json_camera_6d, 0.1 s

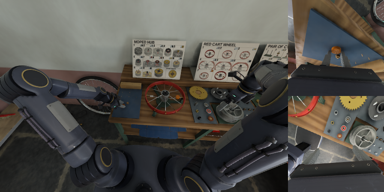R 457 46 551, 0 62 79, 90 -33 26, 110. L -166 67 781, 47 36 81, -42 -71 56, 30. Base. Head 5 52. Camera 679, 0 -62 -79
{"right": {"position": [0.457, 0.046, 0.551], "rotation": [-0.427, -0.713, 0.556, 0.904, -0.334, 0.265], "gripper": 0.110}, "left": {"position": [-0.166, 0.067, 0.781], "rotation": [-0.776, 0.603, 0.185, -0.420, -0.713, 0.561], "gripper": 0.030}, "base": [0.000, 0.000, 0.000], "head": [0.087, 0.906]}

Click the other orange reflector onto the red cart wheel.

{"right": {"position": [0.457, 0.046, 0.551], "rotation": [-0.427, -0.714, 0.556, 0.904, -0.334, 0.265], "gripper": 0.110}, "left": {"position": [-0.160, 0.046, 0.757], "rotation": [-0.777, 0.602, 0.186, -0.420, -0.715, 0.559], "gripper": 0.001}, "base": [0.000, 0.000, 0.000], "head": [0.087, 0.906]}
